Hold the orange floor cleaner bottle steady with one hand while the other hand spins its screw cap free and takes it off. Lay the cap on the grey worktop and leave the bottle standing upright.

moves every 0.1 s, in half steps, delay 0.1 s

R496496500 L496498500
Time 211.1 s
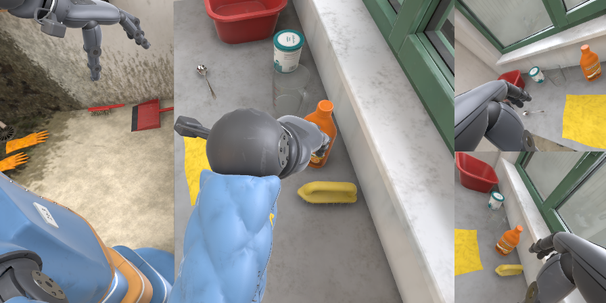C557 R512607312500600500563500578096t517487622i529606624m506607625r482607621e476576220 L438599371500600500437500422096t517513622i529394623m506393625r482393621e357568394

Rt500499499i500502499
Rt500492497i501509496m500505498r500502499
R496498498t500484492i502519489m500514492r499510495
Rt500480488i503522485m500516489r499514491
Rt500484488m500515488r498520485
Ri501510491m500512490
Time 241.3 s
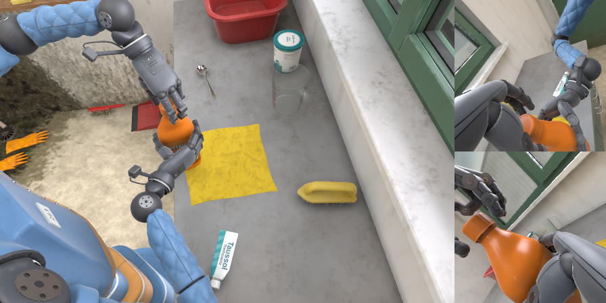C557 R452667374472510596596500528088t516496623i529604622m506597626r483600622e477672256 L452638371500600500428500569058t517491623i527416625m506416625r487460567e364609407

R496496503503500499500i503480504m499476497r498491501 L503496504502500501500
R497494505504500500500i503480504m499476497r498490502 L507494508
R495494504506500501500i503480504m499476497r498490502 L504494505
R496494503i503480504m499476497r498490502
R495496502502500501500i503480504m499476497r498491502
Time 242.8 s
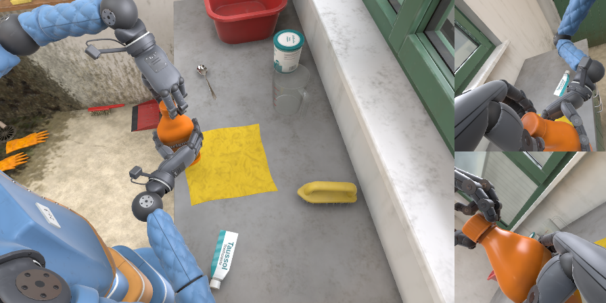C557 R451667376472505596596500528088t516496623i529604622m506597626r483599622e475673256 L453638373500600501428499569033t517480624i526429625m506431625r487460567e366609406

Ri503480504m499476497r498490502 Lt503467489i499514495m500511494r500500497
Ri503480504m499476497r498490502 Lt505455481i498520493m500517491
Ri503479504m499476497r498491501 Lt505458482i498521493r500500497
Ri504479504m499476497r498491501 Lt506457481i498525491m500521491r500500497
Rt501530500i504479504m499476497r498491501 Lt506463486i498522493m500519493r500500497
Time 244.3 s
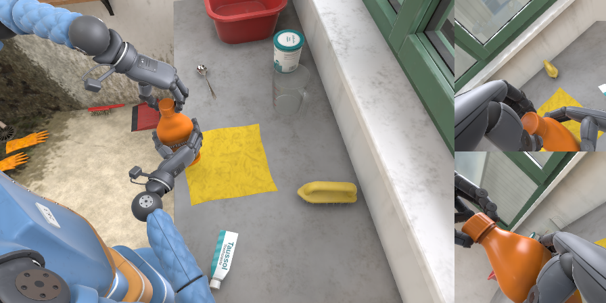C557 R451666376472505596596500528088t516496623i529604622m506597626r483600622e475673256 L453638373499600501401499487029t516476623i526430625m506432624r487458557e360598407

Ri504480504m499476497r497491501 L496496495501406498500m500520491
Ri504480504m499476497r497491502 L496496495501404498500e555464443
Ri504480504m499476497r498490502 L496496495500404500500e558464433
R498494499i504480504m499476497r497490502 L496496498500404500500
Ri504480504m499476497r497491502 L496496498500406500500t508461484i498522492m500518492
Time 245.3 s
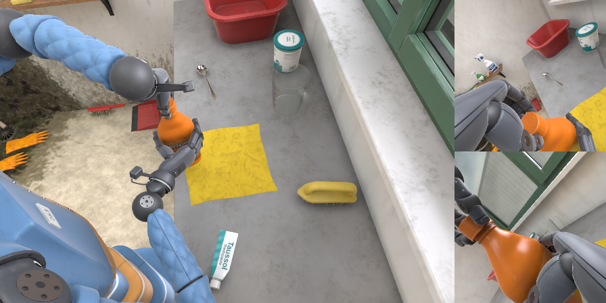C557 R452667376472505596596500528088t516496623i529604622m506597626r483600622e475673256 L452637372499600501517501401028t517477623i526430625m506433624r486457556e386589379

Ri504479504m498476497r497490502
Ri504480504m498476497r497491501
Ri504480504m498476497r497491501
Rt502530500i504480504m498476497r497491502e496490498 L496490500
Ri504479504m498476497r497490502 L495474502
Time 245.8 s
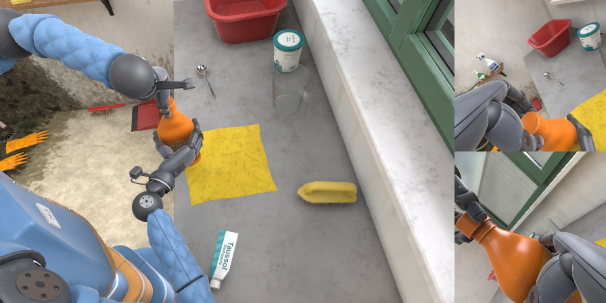C557 R451667376472505596596500528088t516496623i529604622m506597626r483600622e475673256 L452636372499600501517501401028t517477623i526430625m506433624r486457556e385589379

Ri504479504m498476497r497490502 L495462509498502499500
Ri504480504m498476497r497491501 L495460527498510499500
R504494500i504480504m498476497r497491501 L496460550500520500500
R518492500i504479504m498476497r497491501 L494474571500530500500
R534494500499504497500i504479504m498476497r497490502 L495492583498534499500
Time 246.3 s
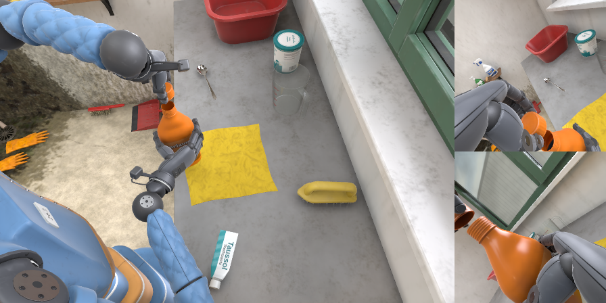C557 R452667376472505596596500528088t516496623i529604622m506597626r483599622e475672256 L452627378499600500509500400028t517477623i526430625m506433624r486457556e382584382

R552494500499510497500i504479504m498476497r497490502 L495508588499534497500
R567494501500516500500i504479504m498476497r497490502 L495522586501536498500e455514555
R581492500500526500500i504480504m498476497r497491501 L495536579500536500500
R590494497498532499500i504480504m498476497r497491501 L495550570500536500500
R594494498498534499500i504479504m498476497r497491501 L495564561501536498500
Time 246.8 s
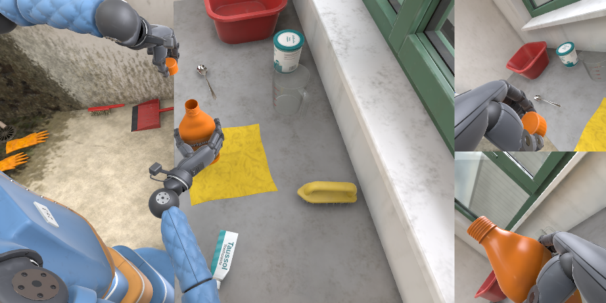C557 R469667376484505599599500516088t516496623i529604622m506597626r483600622e477670254 L452632401500600500476499403029t517477623i526430625m506433624r486457556e369587397

R596492499500536500500i504479504m498476497r497490502 L495572552501536498500
R597492497500536500500i504479504m498476497r497490502e502500526 L495576543500536500500
R596494494498536499500i504479504m498476497r497490502e503498529 L495580536500536500500
R597494492498536499500i504479504m498476497r497491501e502498530 L495584531501536498500
R595492491500536500500i504480504m498476497r497491501e502498535 L496584529499534497500
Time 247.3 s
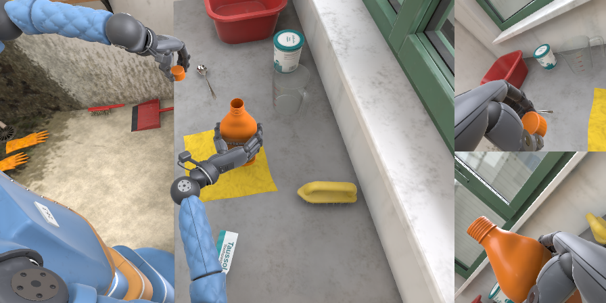C557 R500667375520505598598500480088t516496623i529604622m506597626r483600622e478670260 L452655416499600500442500419029t517477623i526430625m506433624r486457556e358603410

R593492490500536500500i504479504m498476497r497491501e500498538 L495584527498534499500
R596492490498536499500i504479504m498476497r497490502e500496543 L494584524500536500500
R597496492498536499500i504479504m498476497r497490502e499494549 L496586520501534498500
R597502497500536500500i504479504m498476497r497490502e497492562 L497590519501528498500
R594508507500536500500i504479504m498476497r497491501e493490578 L496594516
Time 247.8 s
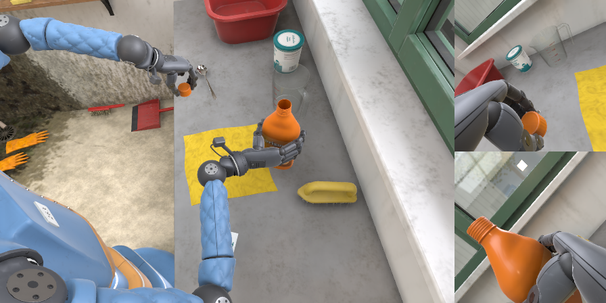C557 R525667373549505587587500451088t516496623i529604622m506597626r483600622e478669268 L452676422500600500420500440029t517477623i526430625m506433624r486457556e354614413

R585514520500534500500i504479504m498476497r497491501e487486593 L496592512
R565522532498526499500i504479504m498476497r497491501e479482600 L496582507
R546526538498520499500i504479504m498476497r497490502e473476603 L495570504
R531530535499512502500i504479504m498476497r498490502e473474590 L496560500
R521532529i504479504m498476497r497490502e475476573 L494554499
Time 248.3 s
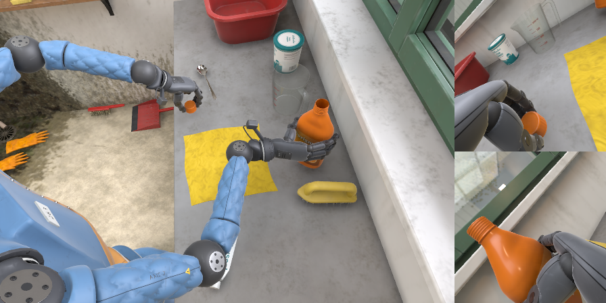C557 R548673379571504571571500429088t516496623i529604622m506597626r483599622e473665291 L452700426500600500417500445029t517477623i526430625m506433624r486457556e356628411

R509528516i504479504m498476497r497491501e480482551 L496538498
R502518505i504479504m498476497r497491501e488488532 L497524496
R497506501i504479504m498476497r497491501e492492519 L497510496
Ri504479504m498476497r497490502e496494512
Ri504479504m498476497r498490502
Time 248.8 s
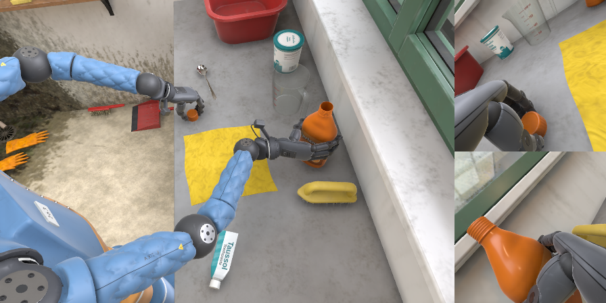C557 R552681383572504569569500428088t516496623i529604622m506597626r483599621e469662301 L452710426500600500417500445029t517477623i526430625m506433624r486457556e358633409

Ri504479504m498476497r497490502
Ri504479504m498476497r497491501
R496496498i504479504m498476497r497491501
R496500498i504479504m498476497r497491501
R496502498i504479504m498476497r497490502
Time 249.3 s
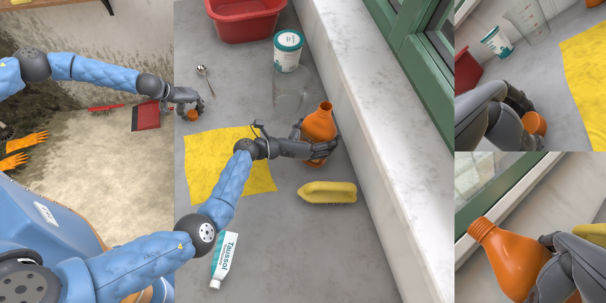C557 R552681383572504569569500428088t516496623i529604622m506597626r483599622e469662302 L452710426500600500417500445029t517477623i526430625m506433624r486457556e358633408

R496494498i504479504m498476497r498490502 L498498499500500500500
R499492497i504479504m499476497r498490501
Ri504479504m499476497r497491501
Ri504479504m499476497r497491501
Ri504479504m499476497r498491501 Lt506457480m500518492
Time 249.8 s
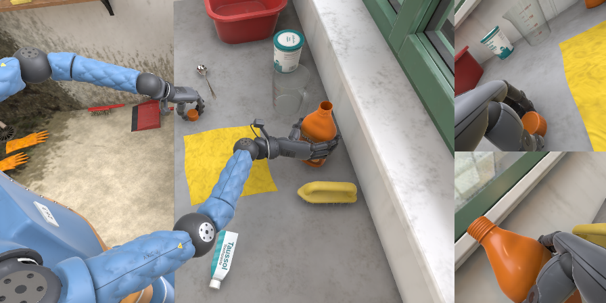C557 R552681383572505569569500428088t517496623i529604622m506596626r483599622e469662302 L452710426501600500417501445029t517477623i526430625m506433624r486457556e358634408

Ri504479504m499476497r498490501
R497496496t500525501i503482504m499480498r499492501 Lt505462485i498522493m500516493
Rt500511501i502493502m499491500r499497501 L495496497t502483496i499509498m500507498
R496496495t500499500i500501500m500501500r500501500 Lt501500500i500499500m500499500
Rr500501500 L496496498t500501500i500499500
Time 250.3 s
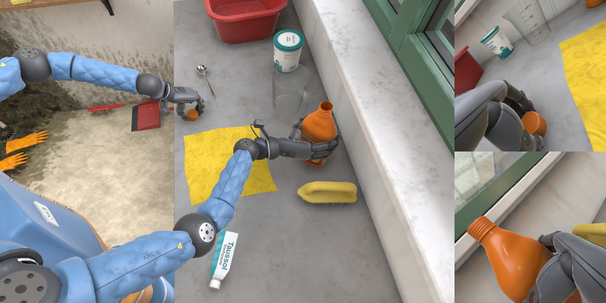C557 R552681383572504569569500428091t517495623i529606621m506598626r483600621e469662302 L452710426501600500417501445031t517478623i526429625m506432624r486457556e358633409

Rt500499500i500499501m500501500r500500501 Lt500501500i500499500m500499500
Rt500499500i500499501r500501501 Lt500501500i500498500m500498500
Rt500498500i500501501m500503500r500502501 L498494499t500504500i500496500m500496500
Rt501494499i500498502m500511498r499509497 L498480499t500509500i501490500m500489500r500501505
R496496495t501490496i500503499m500518493r499512494 L499462497t500512500i501486500m500485500
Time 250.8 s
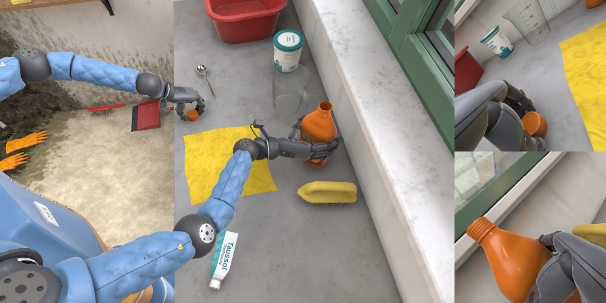C557 R552681383572504569569500428096t516487621i530612620m506602625r482605622e469662301 L452709426500600500417500445039t517482624i526425625m506428625r486457557e358633409

R486494488t502487493i501506497m500516492r499513492 L496444498t500509500i501491500m500489500r500501505
R472492476t502489493i501506496m500508495r499509494 L496432498t500504500i500497500r500501505
R458488460t501496497i500503498m500501499r500504497 L496416498r500501505e494454511
R447482447t499500499i500500499r500499500 L497408496e493448510
R440466441t499501500i500499500r500498502 L499412497e499454506
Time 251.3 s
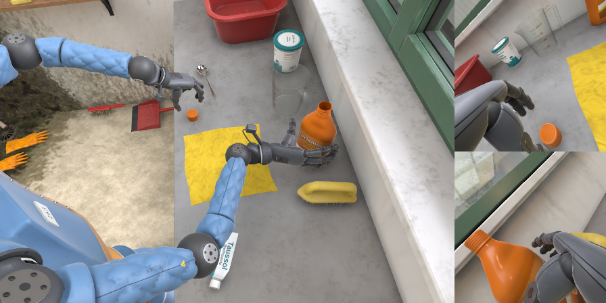C557 R545680377572505569569500428096t518474615i530618617m506618618r481619613e471667292 L452692426501600500417501445060t517492624i527415625m506415625r487460565e355625412

R440454439 L498424499
R447444447r500499501 L498438499
R454444458e513500457 L496454498
R466450471e512494473 L496474498
R477462479e507494486 L498488499
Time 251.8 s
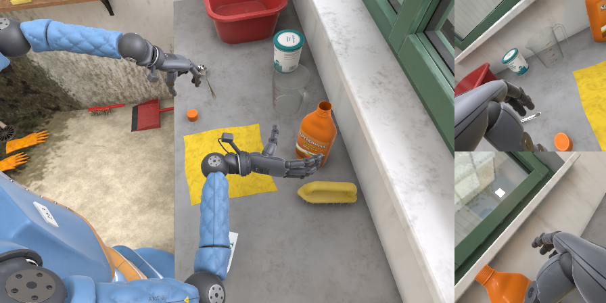C557 R531667363572505570570500428096t517477617i530617617m506617619r481617615e474672274 L452675426501600500417501445060t517492624i527415625m506415625r487460566e353615413

R488476489t500500499
hold
R496496498
hold
hold
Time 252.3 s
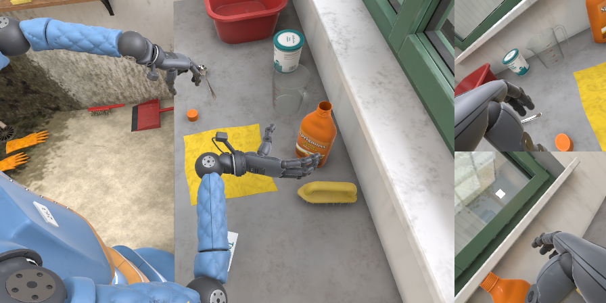C557 R529664361572505569570500428096t517478617i530617617m506617619r481617615e475671271 L452675426500600500417500445060t517492624i527415625m506415625r487460566e353614413

hold
hold
hold
R498496499
hold
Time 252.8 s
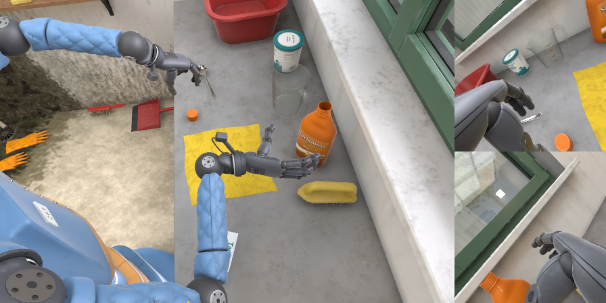C557 R529664361572505569570500428096t517478617i530617617m506617619r481617615e475671271 L452675426500600500417500445060t517492624i527415625m506415625r487460566e353614413

done
